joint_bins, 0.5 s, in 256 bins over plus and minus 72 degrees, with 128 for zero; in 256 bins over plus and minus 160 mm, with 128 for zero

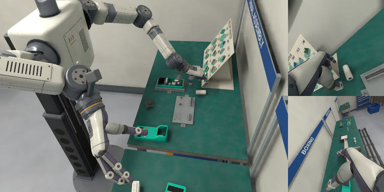R joints 4 130 -10 132 -123 60 4, 491 -462 502, 83 4 -56, -11 -97 -23, 96, tips 15 -12 123, 21 106 124, 4 106 125, -13 107 122, -28 104 102. L joints 58 48 -96 85 7 -48 87, 624 324 79, 19 18 -96, -97 -9 -21, 46, tips 15 -5 124, 15 -89 125, 7 -44 74, -10 -40 66, -22 -40 59. Torso joints 848. Camera 618 -739 961, -23 70 -68, 97 22 -9

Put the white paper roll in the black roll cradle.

128 128 128 128 128 128 128 255 128 128 128 128 128 128 128 128 128 128 128 128 128 128 128 135 111 123 108 159 116 99 123 128 128 128 128 128 128 128 128 128 128 128 128 128 128 128 128
